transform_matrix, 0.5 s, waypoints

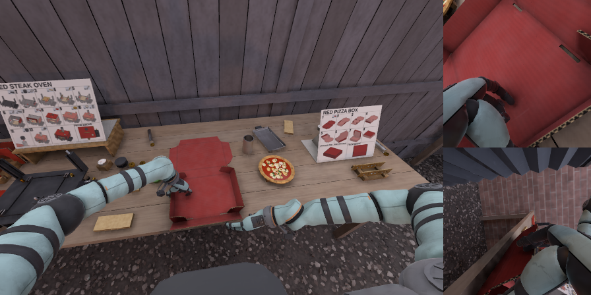R 309 -114 70, 52 33 -79, -31 93 19, 81, tips 12 -10 103, 18 89 104, 3 92 105. L 470 128 22, -6 38 -92, -15 91 38, 41, tips 13 -3 97, 12 -77 98, 5 -37 63. Base. Head -8 44. Camera 79 -11 696, 70 -10 -71, -14 -99 0
right matrix: -0.799 -0.307 0.517 0.309 -0.147 0.933 0.328 -0.114 -0.583 0.186 -0.791 0.070; gripper: 0.081; thumb: 0.012 -0.010 0.103; index: 0.018 0.089 0.104; middle: 0.003 0.092 0.105
left matrix: -0.987 -0.152 -0.059 0.470 -0.164 0.911 0.380 0.128 -0.004 0.384 -0.923 0.022; gripper: 0.041; thumb: 0.013 -0.003 0.097; index: 0.012 -0.077 0.098; middle: 0.005 -0.037 0.063
base: 0.000 0.000 0.000
head: -0.138 0.769

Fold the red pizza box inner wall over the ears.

right matrix: -0.875 -0.390 0.286 0.347 -0.212 0.841 0.498 -0.115 -0.434 0.376 -0.819 0.068; thumb: 0.013 -0.010 0.103; middle: 0.002 0.087 0.106
left matrix: -0.987 -0.148 -0.066 0.469 -0.163 0.902 0.400 0.129 0.001 0.405 -0.914 0.014; gripper: 0.049; thumb: 0.012 -0.003 0.097; index: 0.013 -0.092 0.097; middle: 0.005 -0.036 0.062
